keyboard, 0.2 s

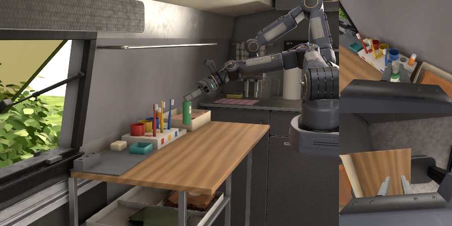R 381 257 2135, 0 100 0, 94 0 -35, 30. L 76 245 1922, -85 50 -15, -17 0 99, 20. Base. Camera 1239, 0 16 99, 100 0 0

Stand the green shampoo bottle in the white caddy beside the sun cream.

L> a18 w17 q2 x5
